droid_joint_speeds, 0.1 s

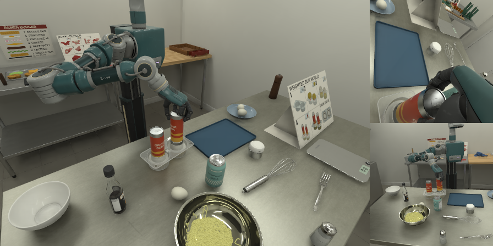R joints 59 71 -53 123 79 -65 10, 471 -186 185, 0 0 -100, 77 63 0, 45, tips 15 16 124, 24 76 125, 6 76 126, -10 42 56, -22 42 51. Torso joints 757. Base. Camera 887 -652 568, -52 65 -55, 77 64 3

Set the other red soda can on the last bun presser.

[-0.21, 0.01, -0.08, -0.01, -0.18, 0.22, -0.02, 0.68, 0.003, -0.029, 0.010, 0.002, 0.016, 0.005, 0.001, 0.016, 0.006, 0.000, 0.000, 0.000, 0.000, 0.000, 0.000, 0.000, 0.000, 0.000, 0.00]
